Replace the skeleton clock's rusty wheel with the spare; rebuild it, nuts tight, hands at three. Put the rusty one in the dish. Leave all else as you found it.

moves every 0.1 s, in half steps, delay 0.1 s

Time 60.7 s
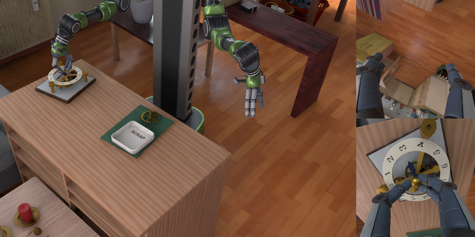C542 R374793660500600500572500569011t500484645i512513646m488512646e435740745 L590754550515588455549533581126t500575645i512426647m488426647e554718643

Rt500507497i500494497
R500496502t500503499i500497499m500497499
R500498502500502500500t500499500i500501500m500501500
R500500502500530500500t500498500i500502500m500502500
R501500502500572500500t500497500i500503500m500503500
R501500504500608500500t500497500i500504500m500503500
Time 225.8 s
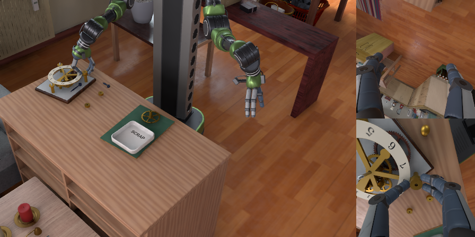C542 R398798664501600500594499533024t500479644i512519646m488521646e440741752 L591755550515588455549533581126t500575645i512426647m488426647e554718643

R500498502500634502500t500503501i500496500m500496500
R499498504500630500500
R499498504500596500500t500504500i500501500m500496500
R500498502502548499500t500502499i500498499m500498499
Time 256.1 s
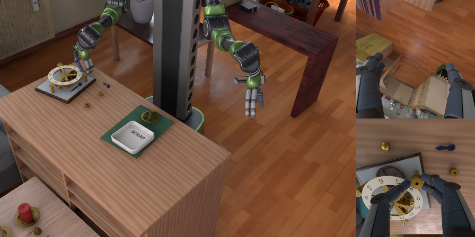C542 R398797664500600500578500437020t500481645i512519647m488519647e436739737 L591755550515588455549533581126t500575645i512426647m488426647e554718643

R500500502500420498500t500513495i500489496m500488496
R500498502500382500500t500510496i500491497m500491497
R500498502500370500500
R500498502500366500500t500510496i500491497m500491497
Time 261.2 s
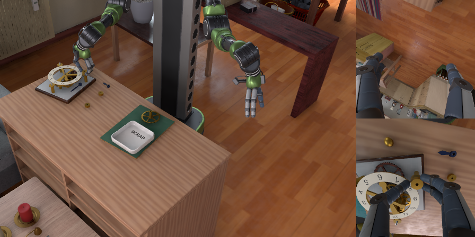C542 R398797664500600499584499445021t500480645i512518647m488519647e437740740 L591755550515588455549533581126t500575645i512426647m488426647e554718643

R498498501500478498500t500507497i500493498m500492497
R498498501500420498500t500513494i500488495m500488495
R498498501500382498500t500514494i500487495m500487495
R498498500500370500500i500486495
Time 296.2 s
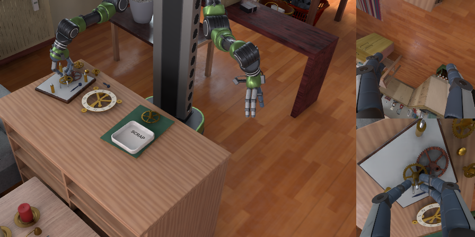C542 R373799661505600503580494559015t500483646i512516647m488515646e433740742 L591755550515588455549533581126t500575645i512426647m488426647e554718643

R500520502
R500508502
hold
Rt500505500i500495500m500496500
hold
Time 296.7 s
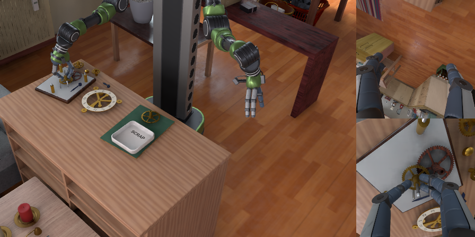C542 R373804660505600503580494559015t500483646i512516647m488515646e432740741 L591755550515588455549533581126t500575645i512426647m488426647e554718643

Rt500505500i500494500m500496500
Rt500502499i500498499m500499500
Rt500505498i500496498m500496499
Rt500507497i500495498m500495498
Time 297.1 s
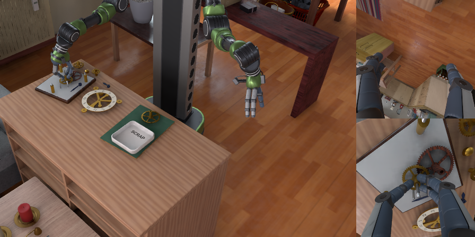C542 R373804660505600503580494559006t500488646i512511647m488512646e433740741 L591755550515588455549533581126t500575645i512426647m488426647e554718643

hold
hold
R500486502
R500472502m500497499
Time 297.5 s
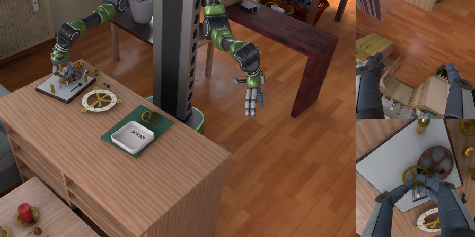C542 R373804660505600503580494559003t500490645i512509646m488510646e433740741 L591755550515588455549533581126t500575645i512426647m488426647e554718643

R500454502
R499442504
R499436504
R499434504
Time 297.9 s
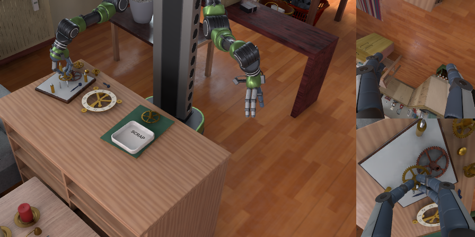C542 R373797660505600503580494559003t500490645i512509646m488510646e433740742 L591755550515588455549533581126t500575645i512426647m488426647e554718643

R500434502
R500436500
R497448493
R493464484
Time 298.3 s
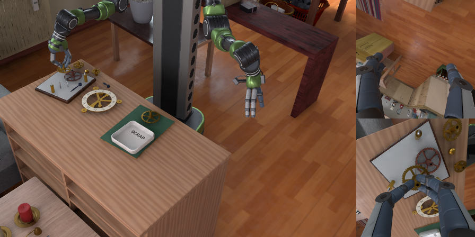C542 R373787661505600503580495559002t500490645i512509646m488510646e432740741 L591755550515588455549533581126t500575645i512426647m488426647e554718643

R486484462
R478502437
R471514413
R466516400
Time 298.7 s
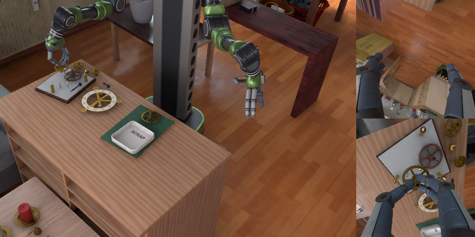C542 R371781654505600503580494559002t500490645i512509646m488510646e429738735 L591754550515588455549533581126t500575645i512426647m488426647e554718643

R463516393500498500500
R463520393
R467536402
R472556418
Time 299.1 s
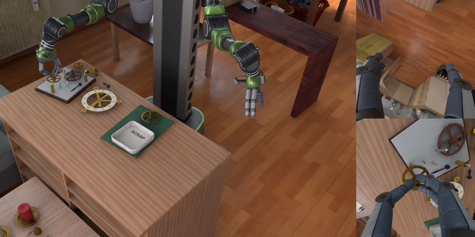C542 R365785635505600504580493560002t500490645i512509646m488510646e420731718 L590755550515588455549533581126t500575645i512426647m488426647e554718643

R479580440
R485592458
R493586478
R498568491
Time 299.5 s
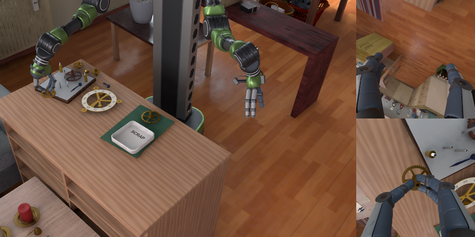C542 R361798622505600504580493560002t500490645i512509646m488510646e413721704 L591755550515588455549533581126t500575645i512426647m488426647e554718644

R500546502
R499528504t500503499i500497499m500497499
R501516506t500501500i500499500m500499500
R499508504t500499500i500501500m500501500
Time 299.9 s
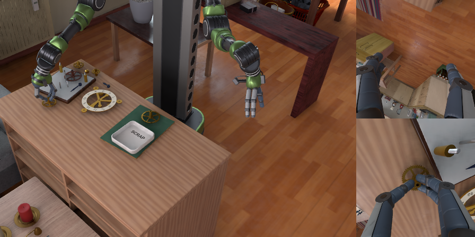C542 R361808620505600504580494560002t500490645i512509646m488510646e410716698 L591755550515588455549533581126t500575645i512426647m488426647e554718644

Rt500498500i500502500m500502500
Rt500497500i500504500m500504500
Rt500496500i500504500m500504500
Rt500497500
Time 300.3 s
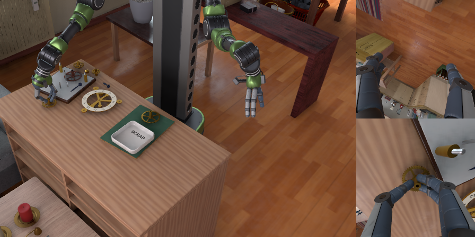C542 R361810620505600504580494560006t500488645i512511646m488512646e409715697 L591755550515588455549533581126t500575645i512426647m488426647e554718644

Rt500497500i500503500
hold
hold
Rt500499501
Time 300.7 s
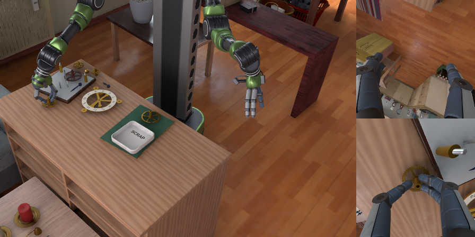C542 R361810620505600504580494560014t500484645i512515646m488515646e410715697 L591755550515588455549533581126t500575645i512426647m488426647e554718644

R501496506
hold
Ri500501501
R501498504
hold
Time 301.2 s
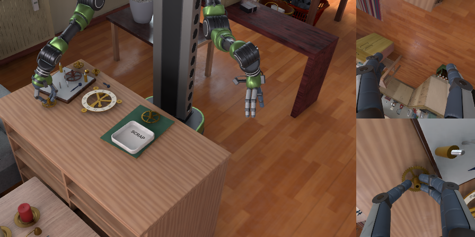C542 R361810621505600503580494560015t500483646i512516647m488515646e410715698 L591755550515588455549533581126t500575645i512426647m488426647e554718644

hold
R499480504
R501460504
R511436515500506500500
R524424528500514502500
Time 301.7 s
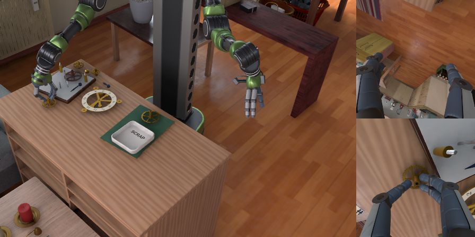C542 R361805621505600503580494560015t500483646i512516647m488515646e411717700 L591755550515588455549533581126t500575645i512426647m488426647e554718644

R541428546500526502500
R552442559500534502500
R559464565500540502500
R560482567500542502500
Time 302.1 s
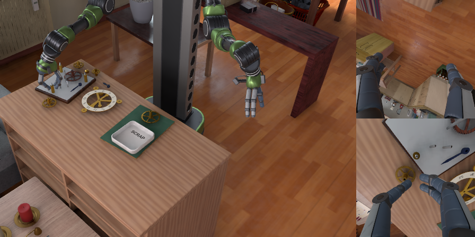C542 R368794629504600502589496546015t500483646i512516647m488515646e419727711 L591755550515588455549533581126t500575645i512426647m488426647e554718644

R560494567500542502500
R562500568500542502500
R562500568500542502500
R562500568501542502500
